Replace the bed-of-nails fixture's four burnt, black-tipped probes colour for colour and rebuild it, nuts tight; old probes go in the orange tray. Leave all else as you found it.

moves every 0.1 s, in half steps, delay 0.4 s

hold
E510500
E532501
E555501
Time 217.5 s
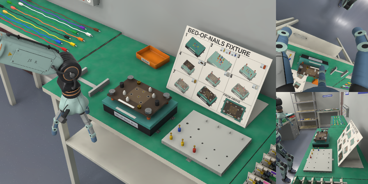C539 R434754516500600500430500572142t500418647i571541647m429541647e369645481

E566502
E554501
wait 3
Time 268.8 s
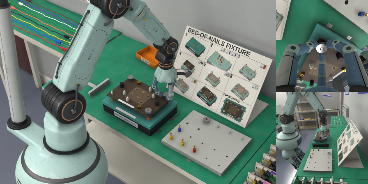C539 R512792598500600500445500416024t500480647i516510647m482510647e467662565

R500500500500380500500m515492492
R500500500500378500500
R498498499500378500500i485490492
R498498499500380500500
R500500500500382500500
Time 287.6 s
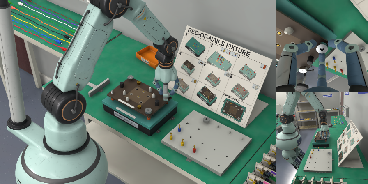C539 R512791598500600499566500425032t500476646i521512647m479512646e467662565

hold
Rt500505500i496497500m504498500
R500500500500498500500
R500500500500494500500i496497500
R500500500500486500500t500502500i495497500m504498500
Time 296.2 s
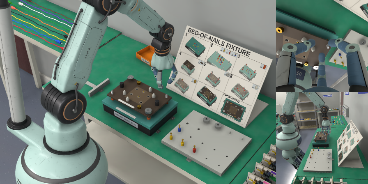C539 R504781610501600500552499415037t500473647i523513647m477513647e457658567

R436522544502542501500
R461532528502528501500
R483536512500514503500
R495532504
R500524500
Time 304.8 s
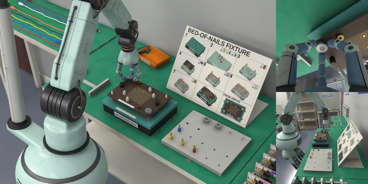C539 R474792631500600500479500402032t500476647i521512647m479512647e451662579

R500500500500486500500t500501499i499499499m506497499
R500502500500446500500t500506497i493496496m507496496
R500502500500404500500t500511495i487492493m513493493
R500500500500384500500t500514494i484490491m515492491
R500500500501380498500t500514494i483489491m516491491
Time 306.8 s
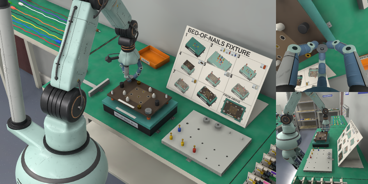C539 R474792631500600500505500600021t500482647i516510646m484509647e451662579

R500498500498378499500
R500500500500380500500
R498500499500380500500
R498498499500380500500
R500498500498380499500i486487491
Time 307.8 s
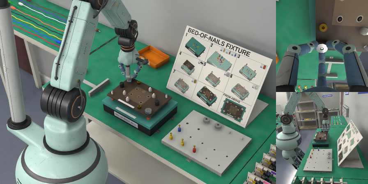C539 R474792631500600500425500433021t500481647i516510646m484509646e450662579

hold
Rt500511495i489490494m512493494
R500500500500506500500t500504498i496497498m504497498
R500502500500518500500t500499500i501501500m499500500
R501502498500556500500t500497500i503502500m497501500
R501502498500596500500t500495500i504502500m496502500
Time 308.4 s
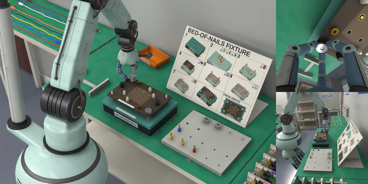C539 R474791631500600500441500419021t500481647i516509646m485509646e450662579

R500500500500616500500i503502500
R500500500500618500500
R500500500502618501500m498501500
R500500500502620501500
R500500500500620500500m499500500
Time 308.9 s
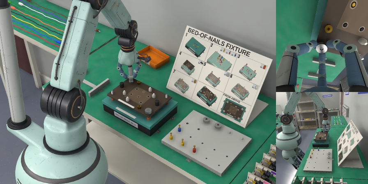C539 R474792630500600500409500459029t500477647i520511647m481511647e451662579

R500500500500622500500
R500500500500620500500
R500500500500620500500
R500500500500620500500
R500500500502620501500
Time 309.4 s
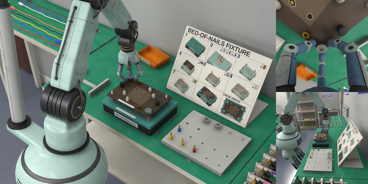C539 R474792630500600500423500564032t500475647i521512647m479512647e451662579

R500500500502620501500
R500500500500618500500
R502500501500618500500
R500500500500622500500
R500500500500620500500
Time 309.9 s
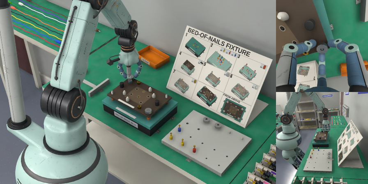C539 R474792630500600500524500597032t500475647i521512647m479512647e451662579

R500500500502620501500
R500500500502620501500
R500500500500620500500
R500500500500620500500
R500500500500620500500
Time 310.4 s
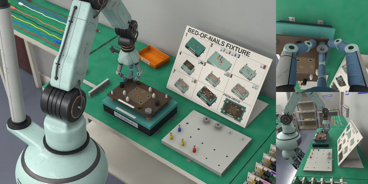C539 R474792631500600500598500522032t500475647i521512647m479512647e451663579

R500500500500620500500
R500500500500620500500
R500500500500618500500
R500500500500610500500
R500500500500570500500
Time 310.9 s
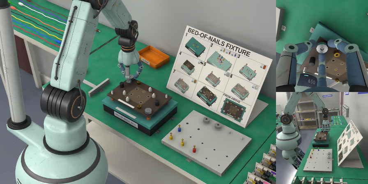C539 R474792631500600500552500414032t500475647i521512647m479512647e451663579

R500500500500526500500
hold
hold
R500500500500498500500t500506500i495497500m505497500
R500500500500496500500
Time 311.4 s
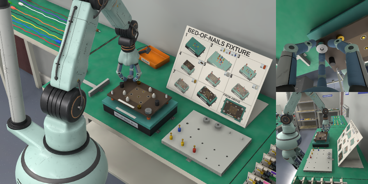C539 R474792631500600500480500402032t500475647i521512647m479512647e451663579

R500500500500494500500t500506500
R500500500500486500500t500501500i495497500m505497500
R500500500500446500500t500504498i495497498m505497498
R500500500498404499500t500509495i490494494m511494494
R500500500500384500500t500514493i484490490m517492490
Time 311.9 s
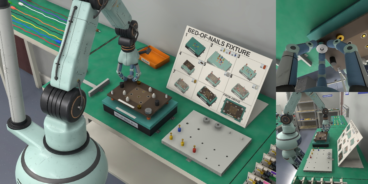C539 R474792631500600500481500402024t500480647i517510647m482510647e451663579

R500500500500380500500i484489490m518493490
R500498500500380500500m517493491
R500498500500378500500
R500498500500378500500
R500498500500380500500
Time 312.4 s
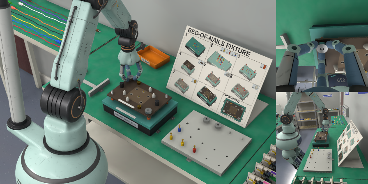C539 R474792630500600500559500419021t500482646i516510646m483508646e451663579

R500498500500380500500
R500498500500378500500i485488491m517494492
R500498500500380500500
R499498502500378500500
R499498502500380500500
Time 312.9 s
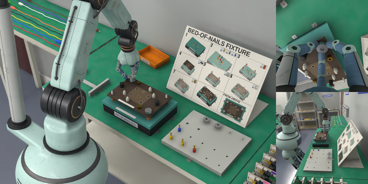C539 R474792630500600500600500507021t500482646i516510646m484508646e451662579

R499498502498380499500
R497498500498380499500m518494491
R498498499500380500500
R498498499499378502500
R498498499498380499500
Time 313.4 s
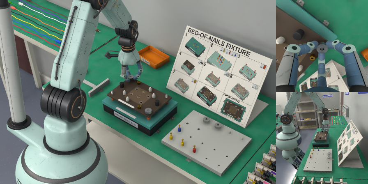C539 R474792631500600500537500593021t500482646i516510646m484508646e451663579

R498498499498380499500
R498498499500380500500
R498498499500380500500
R498498499500380500500
R498498499498380499500
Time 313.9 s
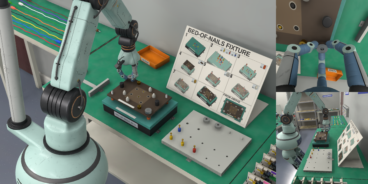C539 R474792631500600500432500573021t500482646i516509646m484509646e451662579

R500498497498380499500
R500498497500378500500
R500498497500388500500
R501498498500430500500
R501498498500474500500t500512495m518495491
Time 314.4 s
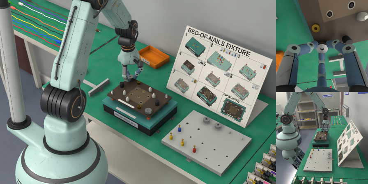C539 R474792631500600500404500471021t500482646i516509646m484509646e451662579

hold
hold
R501500498500506500500t500509496i488491493m513496493
R501500498500518500500t500503499i496497498m505499498
R501500498500558500500t500499500i501501500m499500500
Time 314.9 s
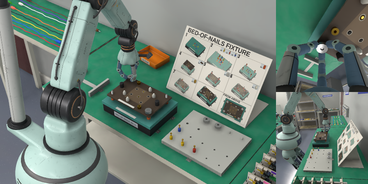C539 R474792631500600500442500418021t500481646i516509646m484509646e451662579

R501500498500600500500t500497500i502502500m497501500
R501500498500618500500t500496500i503502500m496502500
R500500500500620500500m497501500
R500500500500620500500
R500500500500622500500i501501500m498501500
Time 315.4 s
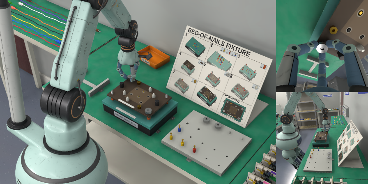C539 R474792631500600500414500448025t500479647i518510647m483510647e451662579

R500500500500622500500m499501500
R500500500502620501500
R500500500502622501500t500499500
R500500500500622500500
R500500500500620500500
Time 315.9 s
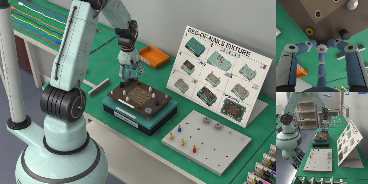C539 R474792630500600500411500545031t500476647i521511647m480511646e451662579

R500500500500620500500
R500500500502620501500
R500500500502620501500
R500500500500622500500
R500500500500620500500
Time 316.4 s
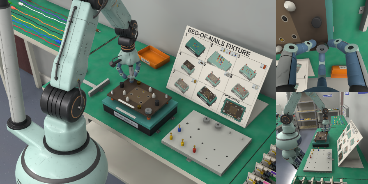C539 R474792630500600500513500599032t500476647i521512647m479512646e451662579

R500500500500620500500
R500500500500620500500
R500500500502620501500
R500500500502620501500
R500500500500620500500
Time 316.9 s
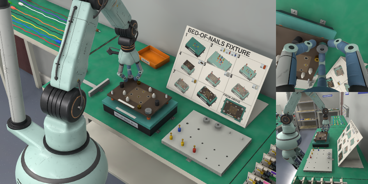C539 R474792631500600500595500531032t500476647i521512647m479512646e451662579

R500500500500620500500
R500500500500620500500
R500500500500620500500
R500500500500622500500
R500500500500614500500
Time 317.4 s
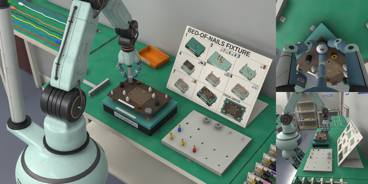C539 R474792631500600500570500428032t500476647i521512647m479512646e451662579

R500500500500570500500
hold
R500500500500504500500
hold
hold
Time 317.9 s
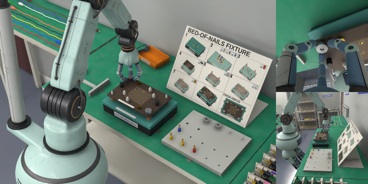C539 R474792631500600500482500402032t500476647i521512647m479512646e451662579

R500500500500498500500t500505500i495498500m504498500
hold
R500500500500496500500t500505500i495497500m504498500
R500500500498486499500t500501500i495497500m504497500
R500500500498446499500i500499500m502499500
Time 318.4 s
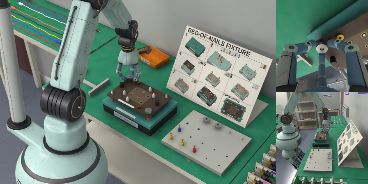C539 R474792631500600500478500402031t500476647i520512647m480512647e451662579

R500500500500404500500t500506497i494496496m506497497
R500500500500384500500t500511495i488492492m513495493
R500500500500378500500t500514494i483489490m517492491
R500500500500380500500m517493491
R500498500500380500500i484489491
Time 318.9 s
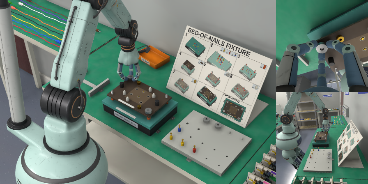C539 R474791631500600500506500400024t500479647i517511648m482509647e451662579

R500498500500380500500i484488491m517494492
R500498500500380500500
R500498500500378500500
R500498500500380500500
R500498500500380500500
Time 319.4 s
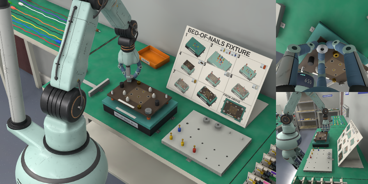C539 R474792630500600500596500472021t500482646i516510646m484508646e451662579

R499500502498380499500
R499498502498378499500t500511495m518495491
R499498502500378500500
R499500502499380502500
R499498502498380499500
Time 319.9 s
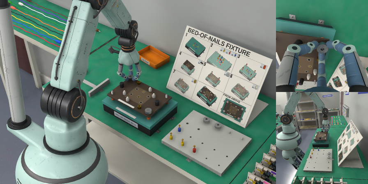C539 R474792630500600501575500566021t500482646i516510647m484508646e451662579

R497498500498378499500
R497500500500380500500
R498500499500380500500
R498498499500380500500
R498498499498378499500
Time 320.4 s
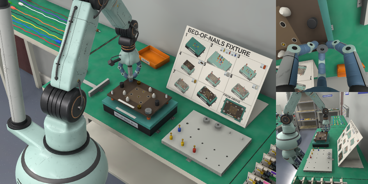C539 R474791631500600500461500592021t500482646i516510647m484509646e451662579

R498500499498380499500
R498500499500380500500
R498498499499380502500
R498498499500378500500
R500500497500388500500m518496491
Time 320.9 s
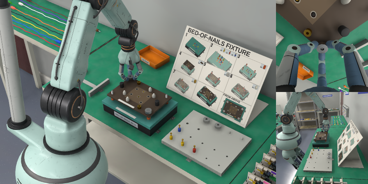C539 R474791631500600500401500516021t500482646i516510647m484509646e451662579

R500498497500428500500
hold
R501500498500496500500
hold
Rt500509496i487491493m513496494
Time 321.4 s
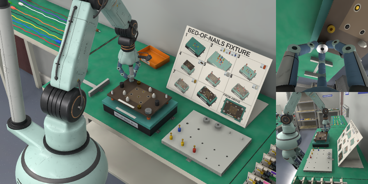C539 R474791631500600500437500422021t500482646i516510647m484509646e451662579

R500498497500506500500t500503499i496497498m505499498
R500498497500518500500t500499500i501500500m499501500
R501500498500556500500t500497500i503502500m497502500
R501500498500596500500t500496500i503503500m496502500
R500500500500614500500i502502500
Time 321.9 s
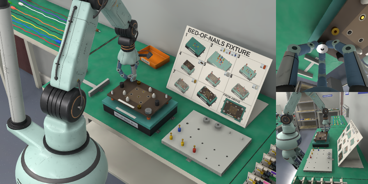C539 R474791631500600500440500420021t500481646i517509647m484509646e450662579

R500500500500616500500i502501500
R500500500500614500500
R500500500500616500500
R500500500500618500500
R500500500500616500500t500499500
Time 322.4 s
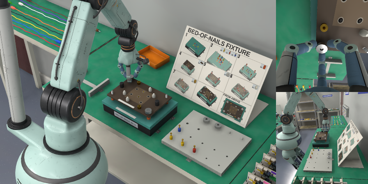C539 R474791631500600500403500477030t500477647i520512647m480511646e450662579

R500500500502616501500
R500500500502618501500
R500500500500618500500
R500500500500616500500
R500500500500616500500
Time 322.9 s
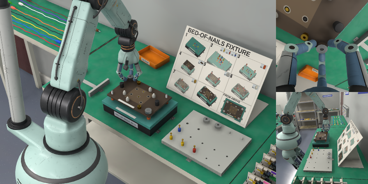C539 R474791630500600500434500575031t500476647i521512647m480512646e451662579

R500500500500616500500
R500500500500616500500
R500500500502616501500
R500500500502618501500
R500500500500618500500
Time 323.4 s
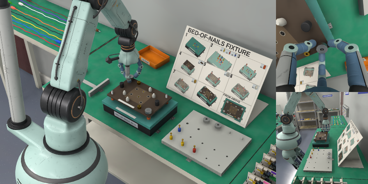C539 R474791630500600500536500593032t500476647i521512647m480512646e451662579

R500500500500618500500
R500500500500616500500
R500500500500616500500
R500500500500610500500
R500500500500568500500
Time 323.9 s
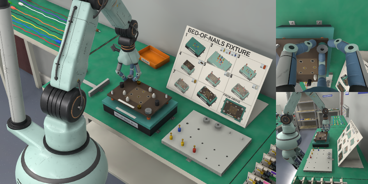C539 R474791631500600500600500500032t500476647i521512647m480512646e451662579

hold
hold
hold
Rt500505500i495497500m504498501
R500500500500498500500
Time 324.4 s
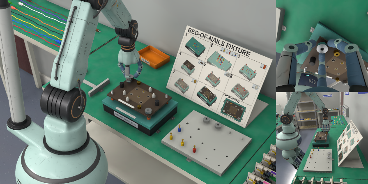C539 R474791631500600500574500433032t500476647i521512647m480512646e451662579

R500500500500496500500t500505500i495497500m504498500
R500500500500486500500t500505500i495497500m505497500
R500500500500448500500t500502499i496498498m504498498
R500500500500406500500t500505497i492495496m508496496
R500500500500386500500t500507496i491494494m510495494
R500500500500386500500m510496495
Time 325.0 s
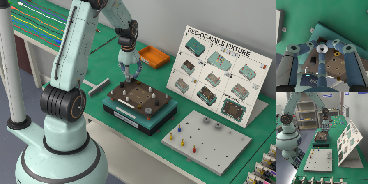C539 R474791631500600500576500435024t500480647i518510647m483510647e451662579

R500500500500384500500t500506498
R500498500500384500500m510497496
R500498500500382500500i492493496
R499500502500382500500
R499500502500382500500
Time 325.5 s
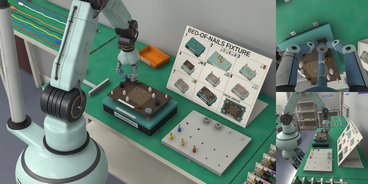C539 R474791630500600500598500518022t500481646i516510646m483508646e451662579

R499498502500384500500
R498498499498384499500
R498500499498386499500
R497500500500384500500m510498496
R498498499500382500500
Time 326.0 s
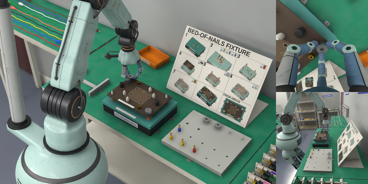C539 R474791631500600500528500596022t500481646i516510646m483509647e451662579

R498498499500384500500
R498500499500382500500
R498500499500384500500
R498500499498384499500
R498500499498384499500
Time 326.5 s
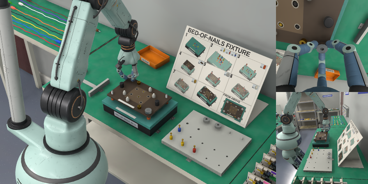C539 R474791631500600500429500570022t500481647i517509647m484510647e450662579

R498500499500382500500
R500500500500384500500
R501498498498390499500
R500496500498430499500
R500494500500476500500
